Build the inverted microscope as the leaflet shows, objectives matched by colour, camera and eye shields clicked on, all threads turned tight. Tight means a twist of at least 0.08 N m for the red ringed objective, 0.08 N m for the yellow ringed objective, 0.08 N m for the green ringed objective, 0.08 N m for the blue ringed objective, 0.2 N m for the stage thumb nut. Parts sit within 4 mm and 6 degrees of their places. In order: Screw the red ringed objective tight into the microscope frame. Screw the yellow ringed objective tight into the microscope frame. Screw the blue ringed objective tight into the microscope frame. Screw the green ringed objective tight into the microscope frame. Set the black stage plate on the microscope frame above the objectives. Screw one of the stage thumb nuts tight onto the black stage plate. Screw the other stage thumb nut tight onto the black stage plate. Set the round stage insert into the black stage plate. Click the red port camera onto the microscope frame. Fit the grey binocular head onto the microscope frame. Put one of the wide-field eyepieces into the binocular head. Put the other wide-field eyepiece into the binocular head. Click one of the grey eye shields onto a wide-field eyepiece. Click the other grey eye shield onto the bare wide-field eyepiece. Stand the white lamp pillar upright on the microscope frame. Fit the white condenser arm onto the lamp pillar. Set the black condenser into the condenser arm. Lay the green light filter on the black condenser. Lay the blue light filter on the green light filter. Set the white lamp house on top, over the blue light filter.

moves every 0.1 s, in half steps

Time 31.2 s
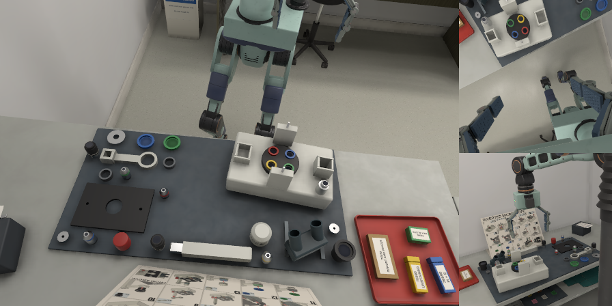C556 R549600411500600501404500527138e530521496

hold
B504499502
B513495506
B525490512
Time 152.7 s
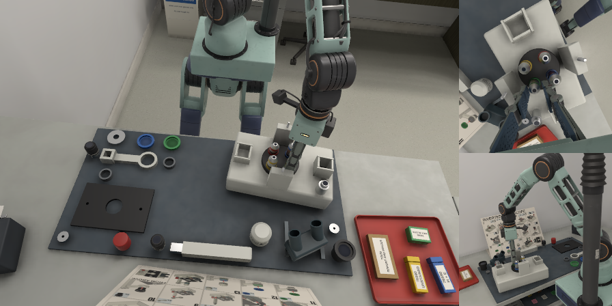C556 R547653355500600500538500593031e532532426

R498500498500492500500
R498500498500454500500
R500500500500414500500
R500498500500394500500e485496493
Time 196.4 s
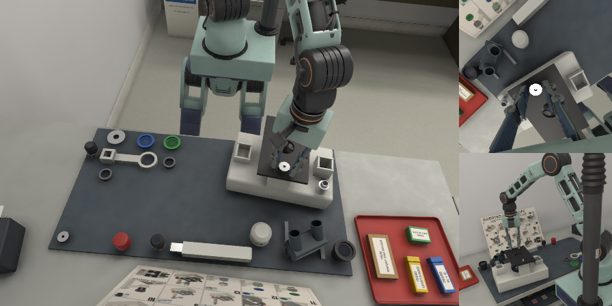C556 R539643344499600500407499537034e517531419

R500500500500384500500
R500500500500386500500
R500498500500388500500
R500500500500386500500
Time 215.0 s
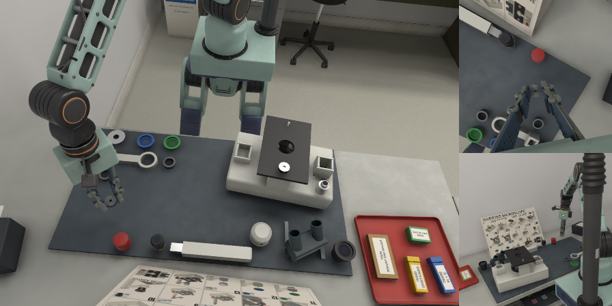C556 R439658329505599488426495433025e467546407

R604464548508440503500
R600466548508440503500
R602468550508438501500
R604468548508436499500
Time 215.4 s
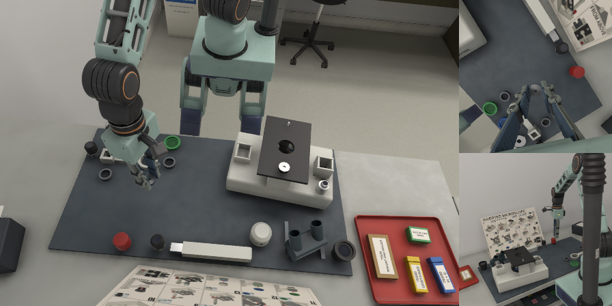C556 R462651340505600495464498407025e476535416

R602468548508436499500
R602470548508438497500
R602470548508438495500
R604470548506436496500
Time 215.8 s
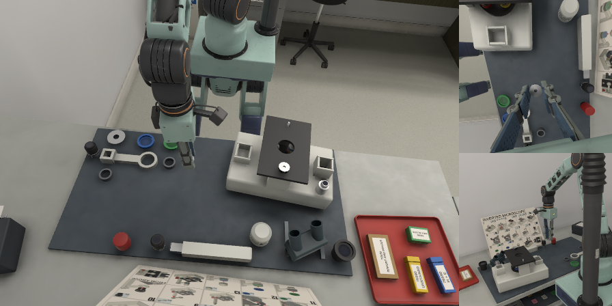C556 R485644350507600503512503401025e484529424

R604472550506438496500
R602472550506442494500
R602474548505444492500
R606474550507446491500
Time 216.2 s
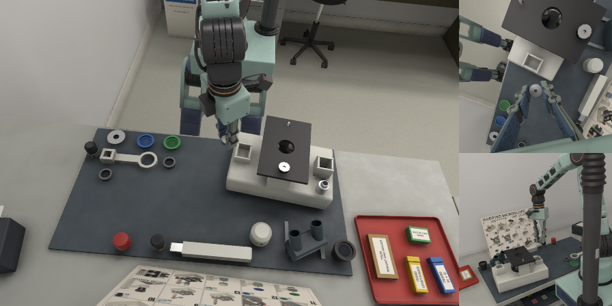C556 R504638360507599509550504413025e491525431

R606476550505450492500
R606478550505452492500
R604480552503456492500
R600488548503462492500
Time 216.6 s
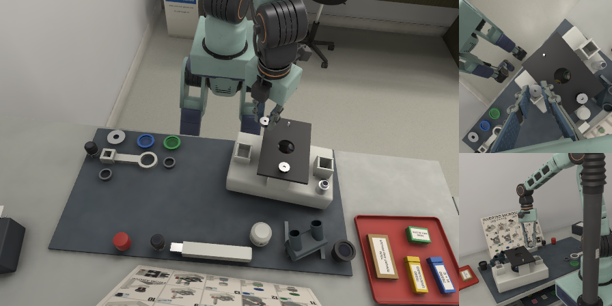C556 R528633371508598516579503439025e497523434

R587498541503472492500
R569508531504480494500
R539522517502488496500
R515530507
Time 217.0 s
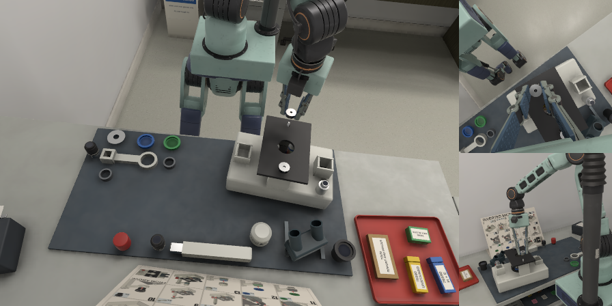C556 R545634380508598519590501457025e499524432

R502520500
hold
R500500500500500500500
hold
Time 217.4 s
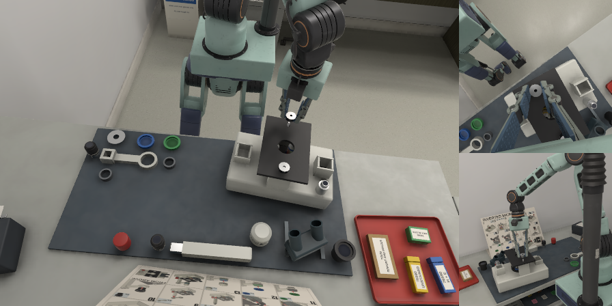C556 R546637380509598519590500457025e499524431

hold
R500504500
R500506500500498500500
R500508500
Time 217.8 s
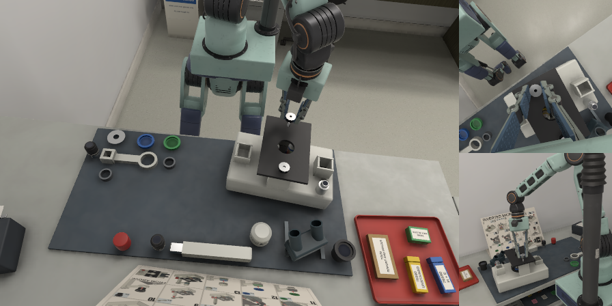C556 R546638380509598519591500457025e499525430

R500508500
R500508500
R500508500
R500508500
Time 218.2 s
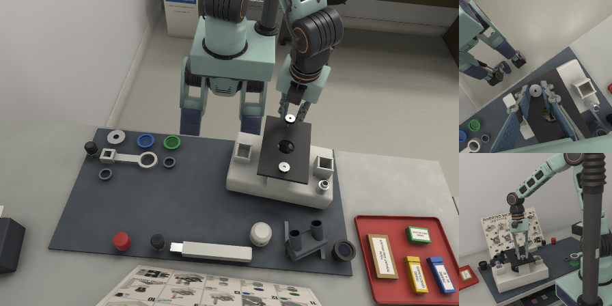C556 R546640380509598520591500458025e498525429

R500510498
R500500500
hold
hold
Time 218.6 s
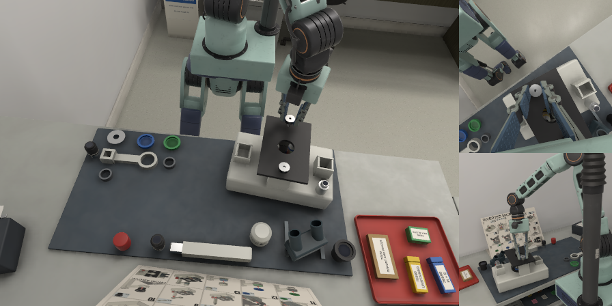C556 R546640380509598519591500458025e498525429

hold
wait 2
R500500498
R500502498
R500504498
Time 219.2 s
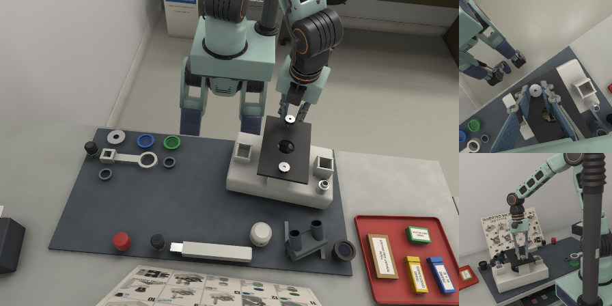C556 R546640380509598519591500458025e498525428

R500504500
R500504500
R500506500
R500506500
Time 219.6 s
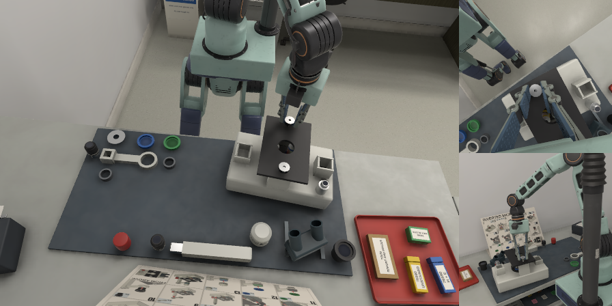C556 R546641380509598519591500458025e498526428

hold
hold
hold
R500500500500500500510
R500500500500500500508
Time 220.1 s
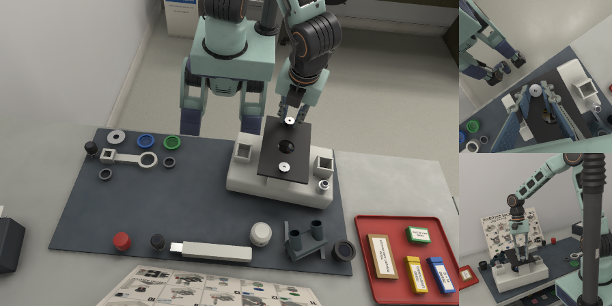C556 R546642380509598519591500458029e498526427

hold
hold
R500500500492496503500
R500502500479490510500
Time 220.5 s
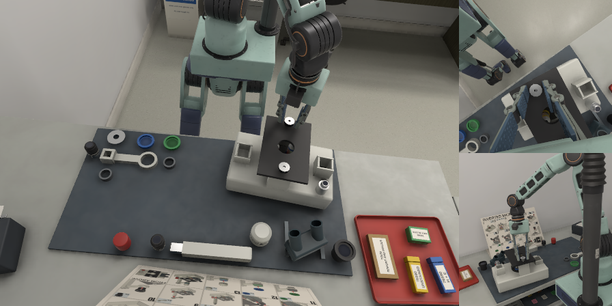C556 R546642379508598517591500459034e499525429

R500502502475476512500
R502502502479454508500
R500502500486446503500
R498500500492458501500
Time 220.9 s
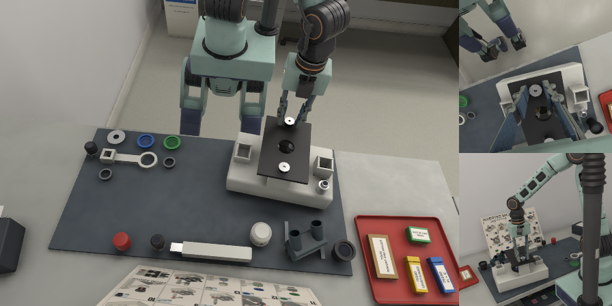C556 R546642380500600502599501487034e502523436

R500500500496474500486
hold
hold
R500500500500500500500
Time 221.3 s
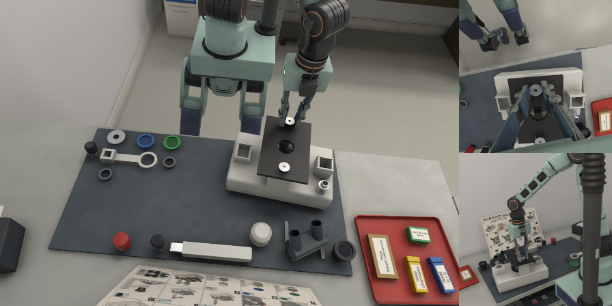C556 R546642380499600501600501499026e502522437

hold
R500500500500500500491
R500500500500526500500
R500500500500572500500
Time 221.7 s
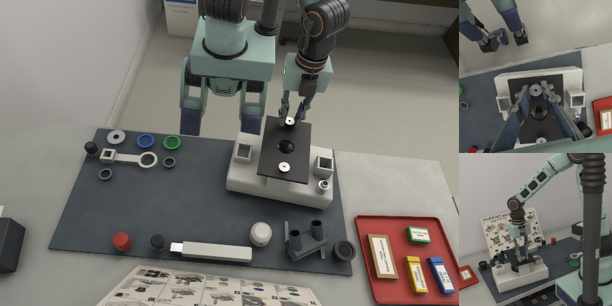C556 R546642380499600501600501496026e502522437

R500500500500604500500
R500500500500612500500
R500500500500616500500
R498500500500618500500
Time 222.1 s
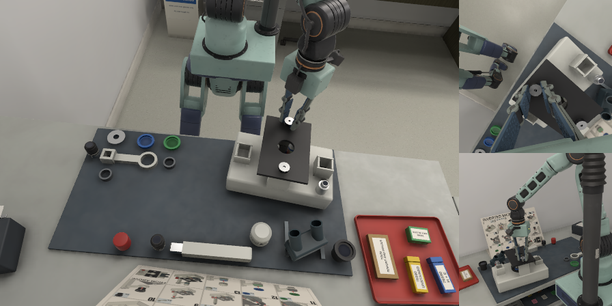C556 R546642380499600501570501428025e504522438

R498500500500616500500
R498500500500616500500
R498500502500614500500
R498500502500614500500
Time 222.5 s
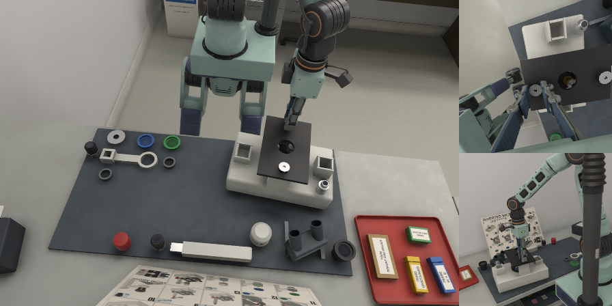C556 R546642380499600501489501401025e506522439

R498500502500614500500
R500500502500614502500
R500500502500612502500
R498500502500614500500
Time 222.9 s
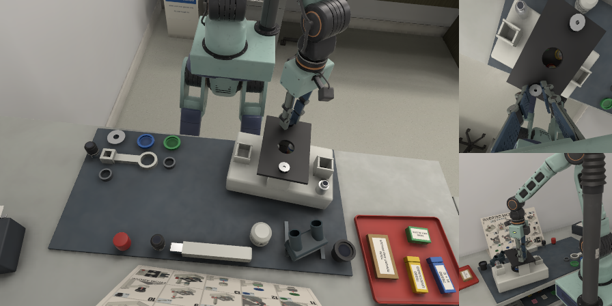C556 R546642380499600501411500453025e507522440

R498500502500616500500
R500500502500616500500
R500500502500612500500
R500500502500616500500
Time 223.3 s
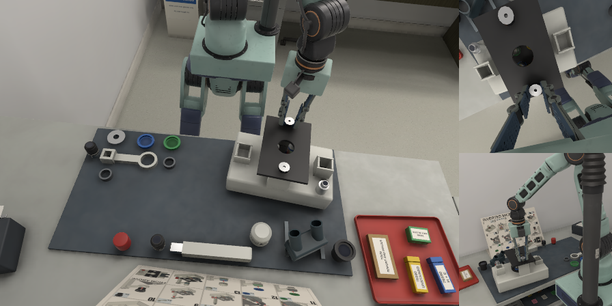C556 R546642380500600501408499539025e508522440

R500500502500614500500
R500500502500614500500
R500500502500616500500
R500500502500614500500
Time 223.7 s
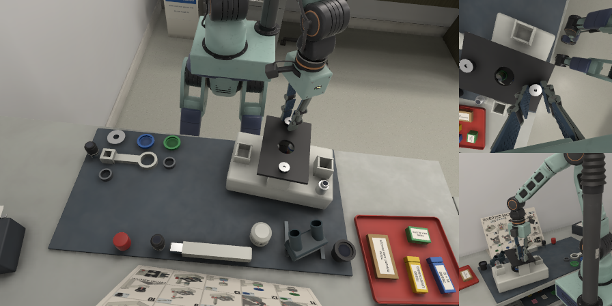C556 R546642380500600501459499591025e509522441

R500500502500616500500
R500500502500616500500
R500500502500586500500
R500500500500542500500
